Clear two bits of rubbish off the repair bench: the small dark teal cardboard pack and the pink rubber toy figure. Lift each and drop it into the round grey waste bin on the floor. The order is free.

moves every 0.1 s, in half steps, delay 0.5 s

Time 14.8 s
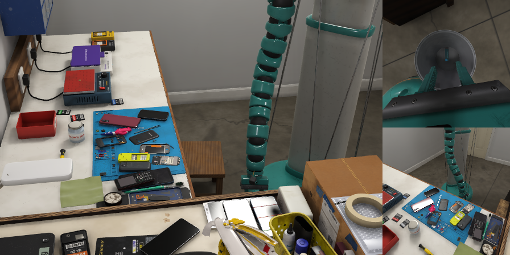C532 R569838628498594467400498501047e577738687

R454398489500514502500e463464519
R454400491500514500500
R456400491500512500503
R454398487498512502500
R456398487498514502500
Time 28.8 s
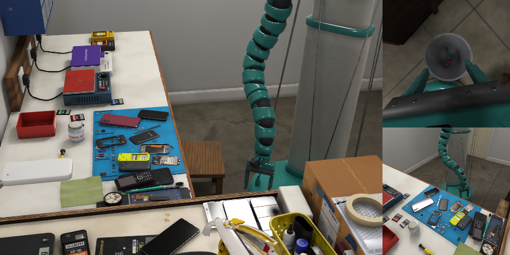C532 R572820631490594468406502535086e570731699

done
